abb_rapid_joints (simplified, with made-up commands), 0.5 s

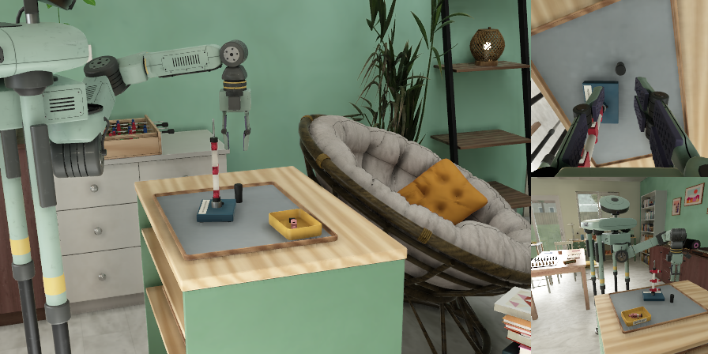R joints -63 110 78 101 68 98 -98, 696 70 180, -1 0 -100, 83 -56 -1, 40. Torso joints 617. Base. Camera -270 -1560 615, 52 81 -27, 83 -55 -2
MoveAbsJ [-62.6,110.2,77.9,100.8,67.5,97.8,-97.6], v10, fine, tool0;
g_MoveTo 39.8;
Set_torso [616.7];
Set_base [0.0,0.0,0.0];

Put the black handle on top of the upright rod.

MoveAbsJ [-63.1,103.6,84.7,106.0,75.5,91.4,-99.4], v200, fine, tool0;
Set_torso [617.6];
Set_base [-0.1,0.2,0.0];
